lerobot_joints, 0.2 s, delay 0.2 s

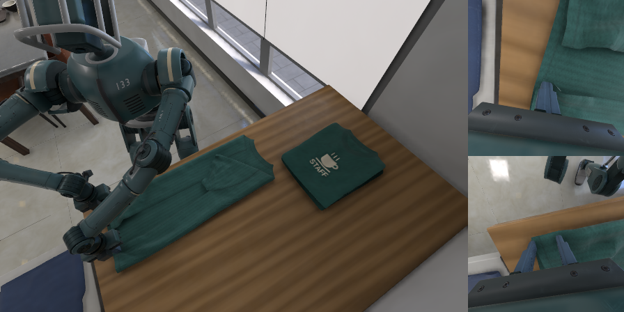R joints 94 37 -117 115 -98 66 -128, 379 -132 17, 0 0 -100, -46 89 0, 40. L joints 84 -11 -107 40 -81 75 -102, 545 -65 17, -1 -1 -100, -47 88 -1, 0. Torso joints 362. Base. Camera 694 398 849, -51 -2 -86, 7 100 -6
{"right_j1.pos": 94.2, "right_j2.pos": 36.6, "right_j3.pos": -116.9, "right_j4.pos": 115.3, "right_j5.pos": -97.8, "right_j6.pos": 66.3, "right_j7.pos": -127.9, "right_grip.pos": 37, "left_j1.pos": 83.7, "left_j2.pos": -11.1, "left_j3.pos": -107.0, "left_j4.pos": 39.8, "left_j5.pos": -80.7, "left_j6.pos": 75.0, "left_j7.pos": -101.6, "left_grip.pos": 0, "t1.pos": 362.1, "forward.pos": 0.0, "left.pos": 0.0, "turn_left.pos": 0.0}

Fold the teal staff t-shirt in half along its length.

{"right_j1.pos": 93.9, "right_j2.pos": 36.5, "right_j3.pos": -117.1, "right_j4.pos": 115.1, "right_j5.pos": -97.9, "right_j6.pos": 66.1, "right_j7.pos": -128.0, "right_grip.pos": 37, "left_j1.pos": 86.0, "left_j2.pos": -10.7, "left_j3.pos": -106.1, "left_j4.pos": 39.2, "left_j5.pos": -80.0, "left_j6.pos": 77.3, "left_j7.pos": -103.1, "left_grip.pos": 15, "t1.pos": 361.8, "forward.pos": 0.1, "left.pos": 0.1, "turn_left.pos": 0.0}
